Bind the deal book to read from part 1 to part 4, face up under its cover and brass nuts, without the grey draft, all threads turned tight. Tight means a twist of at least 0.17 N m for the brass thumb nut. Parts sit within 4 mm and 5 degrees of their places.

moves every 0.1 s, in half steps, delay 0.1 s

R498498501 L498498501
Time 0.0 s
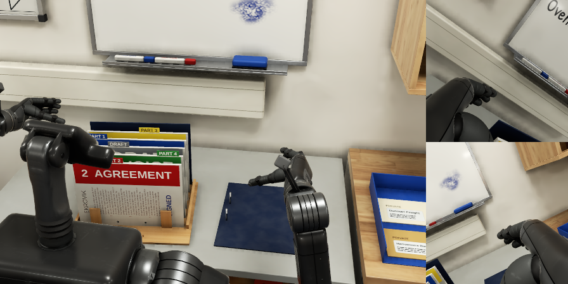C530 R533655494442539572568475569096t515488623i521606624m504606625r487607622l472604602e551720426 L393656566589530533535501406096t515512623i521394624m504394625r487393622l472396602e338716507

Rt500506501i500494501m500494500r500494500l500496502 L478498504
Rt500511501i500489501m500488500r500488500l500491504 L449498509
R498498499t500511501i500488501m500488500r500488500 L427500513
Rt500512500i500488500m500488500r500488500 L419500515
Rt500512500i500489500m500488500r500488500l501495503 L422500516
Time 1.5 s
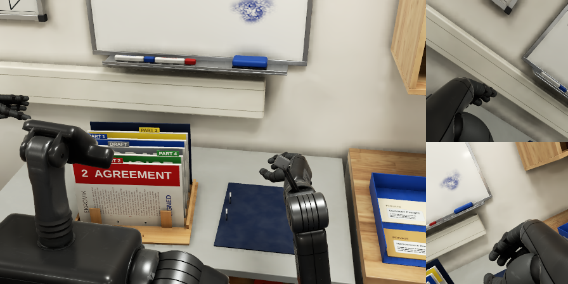C530 R532655494442539572568475569017t515530624i521561625m504563625r488563622l472566609e551720426 L368656571589530533535501406096t515512623i521394624m504394625r487393622l472396602e328715501

Rt501511497i500495498m500497499
Rt499494502i500505501m500502501
hold
R498496501 L498496499
R498486499t500498501e500486494 L497484497e492486494
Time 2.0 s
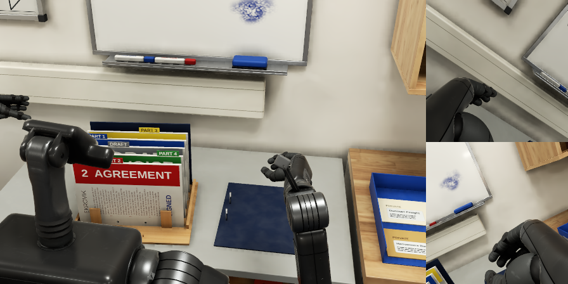C530 R532655494442539572568475569013t515533624i521561625m504561625r488563622l472564609e551720426 L368656571589530533535501406096t515512623i521394624m504394625r487393622l472396602e328715501

R499468496502500499500e498470486 L499466496e486464485
R498452494e500454484 L499452496502500499500e483448482
R499448496e504444484 L499448496e483442484
R500450500e505446486 L498452501e486444487
R501456502e501454487 L499458502e491450488
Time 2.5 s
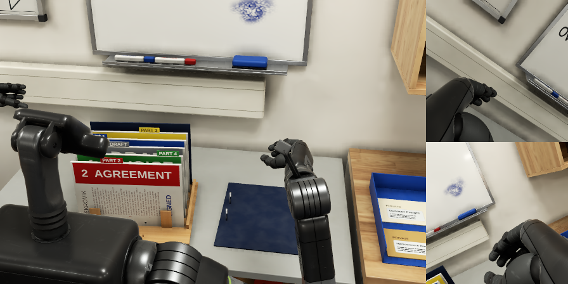C530 R532645493442539572568474569014t515532624i521562625m504561625r488563622l472564609e552711423 L368645570589530533534502406096t515512623i521394624m504394625r487393622l472396602e325705498

R501464504e497460488 L501464504e492454486
R501474504498500501500e491470490 L501476504498500501500e491462482
Re490484494 Le492476484
R499498502
hold
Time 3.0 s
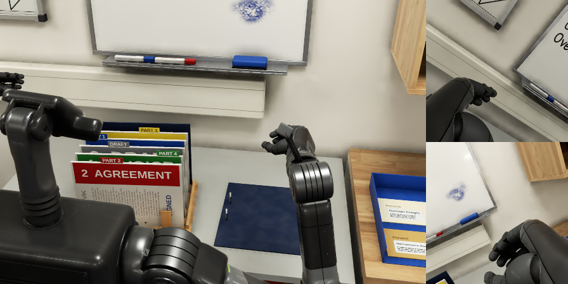C530 R532638494442539572568475569014t515532624i521562625m504562625r488563622l472564609e551701420 L368639570589530533534501406096t515512623i521394624m504394625r487393622l472396602e323694494

hold
hold
hold
R496500501497498497500
R485508504489490490500
R471520510476480481500
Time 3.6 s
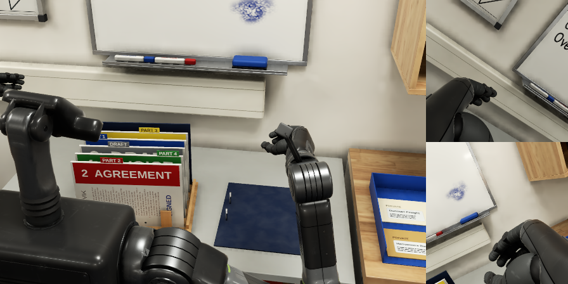C530 R532638494442540571568475569014t515532624i521562625m504562625r488563622l472564609e551701420 L368639571589530533534501406096t515512623i521394624m504394625r487393622l472396602e322694494

R461534510466472472500e530442490
R457546503455466464500e535428491
R460554490449460462500
R471556475444458461500
R484552461443460465500
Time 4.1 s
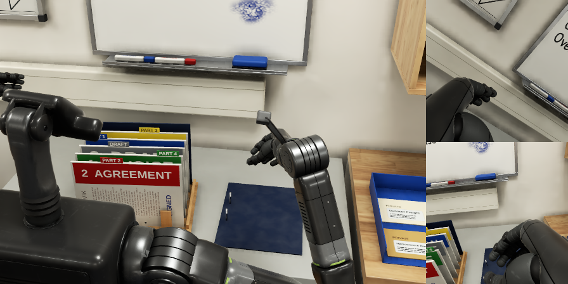C530 R523650493443574536541488591014t515532624i521562625m504562625r488563622l472564609e559685417 L368639571589530533535501406096t515512623i521394624m504394625r487393622l472396602e322694494

R494544452445462471500e519406476
R501532450451468478500e511416479
R506520453459474484500e505426480
R509510463468482490500
R506504476482490494500
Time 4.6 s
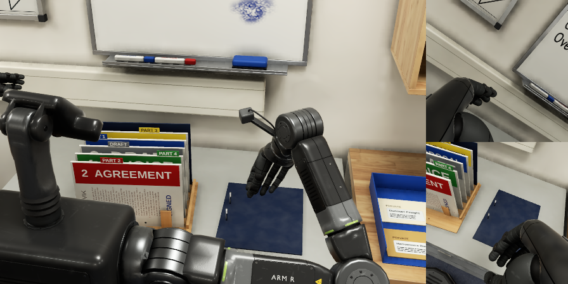C530 R522662479461590480511526596014t515532624i521562625m504562625r488563622l472564609e563662410 L368639571589530533534501406096t515512623i521394624m504394625r487393622l472396602e322694494

R501500489493496498500
hold
hold
hold
hold
R501498502
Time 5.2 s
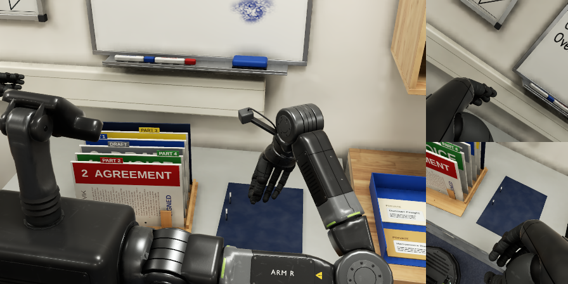C530 R523662476464589471508534594014t515532624i521562625m504562625r488563622l472564609e563658409 L368639571589530533534501406096t515512623i521394624m504394625r487393622l472396602e322694494

R501498504501500502500
R500500508501502504500
R497502513503506505500e501514510
R497502521506508507500e502524514
R497502528507508511500e501530520
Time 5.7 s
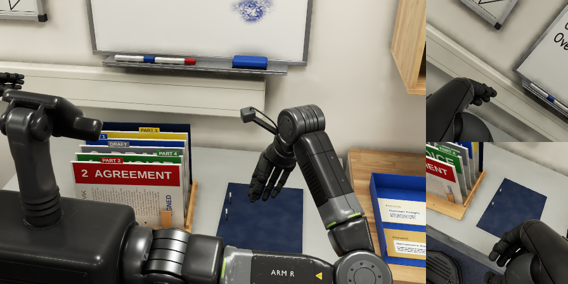C530 R523662478461588474509532594014t515532624i521562625m504562625r488563622l472564609e563659409 L368639571589530533535501406096t515512623i521394624m504394625r487393622l472396602e322694494

R495504535507508513500e500530525
R491502544510510514500e500532531
R487500551510510516500e498530540
R480498557510510516500e498532546
R471494563510510516500e496530555
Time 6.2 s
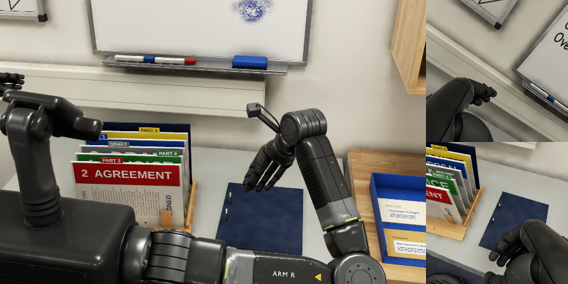C530 R520663489448584484513526596014t515532624i521562625m504562625r488563622l472564609e563666417 L368639571589530533535501406096t515512623i521394624m504394625r487393622l472396602e322694494

R463488570510508516500e493524568
R455482572512506513500e490516573
R445478574511504512500e487506578
R435472575511502510500e485496578
R426466573512502507500e482484581
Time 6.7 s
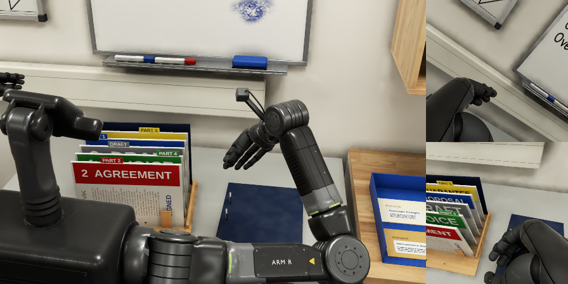C530 R508659509438578494515519597014t515532624i521562625m504562625r488563622l472564609e561672435 L368639571589530533535501406096t515512623i521394624m504394625r487393622l472396602e322694494

R419460569514502505500e478474582
R413456564513500501500e474464581
R409454557514500498500e470452576
R407454549513500495500e469444570 L499498498
R409456540514500492500e467438562
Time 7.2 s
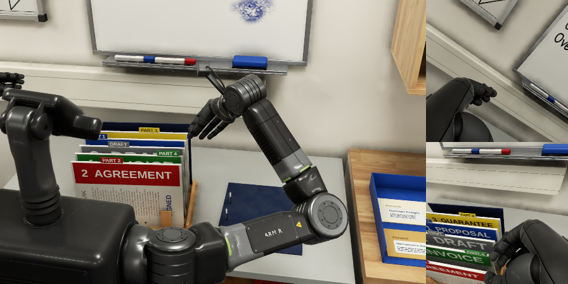C530 R485648527437577503515509598014t515532624i521562625m504562625r488563622l472564609e554664457 L368639571589530533535501406096t515512623i521394624m504394625r487393622l472396602e322694494

R412456536516500490500e465432555
R418460528516500490500e464432545
R425464522514502490500e465434538
R436468517514502490500e464434528
R445472512513502488500e470444520
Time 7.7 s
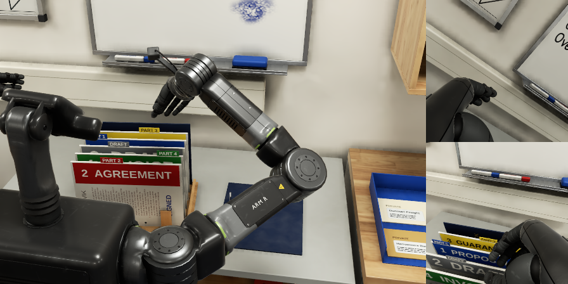C530 R463639536445582513515495599014t515532624i521562625m504562625r488563622l472564609e545646471 L368639571589530533535501406096t515512623i521394624m504394625r487393622l472396602e322694494

R453474508514502490500e471450516
R462480506512502491500e476456510
R472486505509502494500e481462505
R482488503507502496500
R489492499
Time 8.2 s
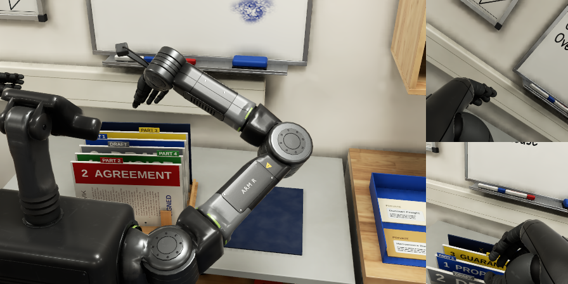C530 R453634539452585522516484597014t515532624i521562625m504562625r488563622l472564609e538633475 L368639571589530533535501406096t515512623i521394624m504394625r487393622l472396602e322694494

R497496497501500498500
hold
R503498497
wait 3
R503498497
R505498495
hold
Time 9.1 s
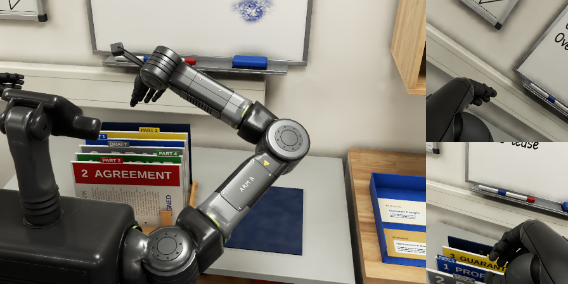C530 R452633539454586523516483597014t515532624i521562625m504562625r488563622l472564609e536631475 L368639571589530533534501406096t515512623i521394624m504394625r487393622l472396602e322694494

hold
hold
B501497502
B503487510
B507472521
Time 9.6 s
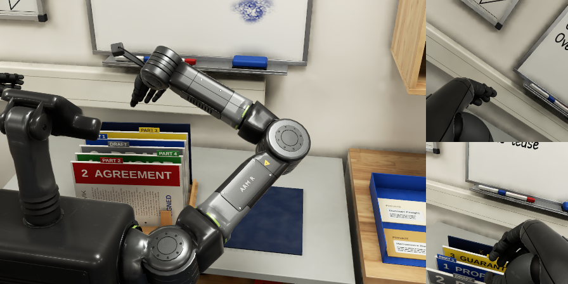C530 R452633539454586523515483597014t515532624i521562625m504562625r488563622l472564609e537631475 L367639571589530534535501406096t515512623i521394624m504394625r487393622l472396602e323694494

R514500496501500502500 B510460530
B510456532
B508463527
B505478516
hold
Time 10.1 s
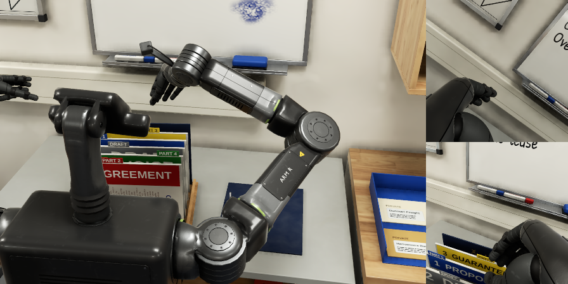C530 R464634542450585518506483598014t515532624i521562625m504562625r488563622l472564609e551632486 L377638565585531542544502410096t515512623i521394624m504394625r487393622l472396602e336694485

hold
hold
hold
R518498499
hold
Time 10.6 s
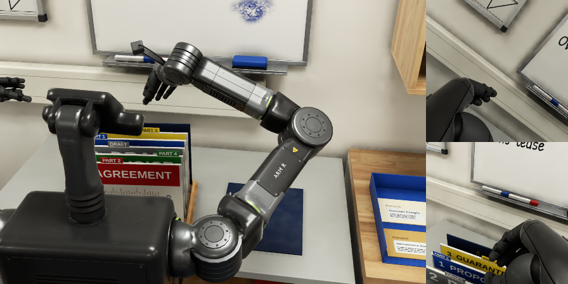C530 R459633542451586518505483598014t515532624i521562625m504562625r488563622l472564609e551632488 L372639565585530543544501410096t515512623i521394624m504394625r487393622l472396602e336694484

hold
hold
hold
hold
R483532498
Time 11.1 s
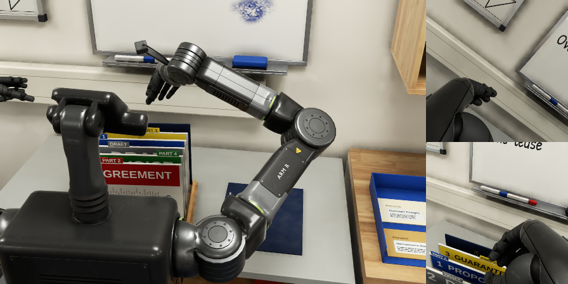C530 R461633542451585518505483598014t515532624i521562625m504562625r488563622l472564609e552632488 L373639565585530543544501410096t515512623i521394624m504394625r487393622l472396602e337694484

R465568499
R452586500
R451584501
R451586501e474534527
R454582500e472532526
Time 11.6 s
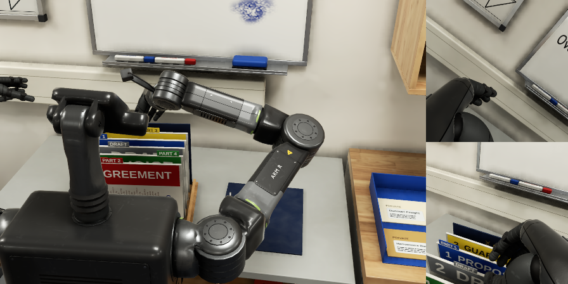C530 R450652543451585518505483598014t515532624i521562625m504562625r488563622l472564609e548638493 L374639566585530543544501410096t515512623i521394624m504394625r487393622l472396602e337694484

R460578498e475534523 Le501500502
R469578500e478540520
R479568499e485538514
R487560497e488530509
R495548497
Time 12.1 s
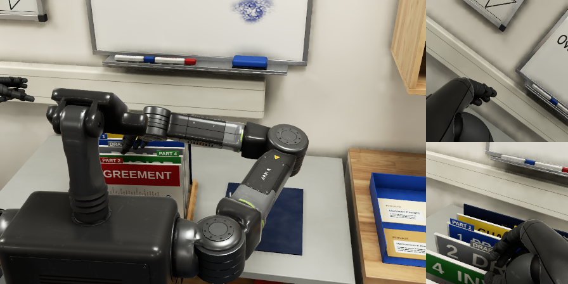C530 R441672543451585518505483598014t515532624i521562625m504562625r488563622l472564609e541648499 L374639566585530543544501410096t515512623i521394624m504394625r487393622l472396602e337694484

R499542498t500503500i500498500m500497500r500497500l500497500
R502526499t500505500i500496500m500495500r500495500l500495500
R502510499t500505500i500496500m500495500r500494500l500495500
Rt500505500i500496500m500495500r500494500l500495500
R503498497t500505500i500496500m500495500r500494500l500495500
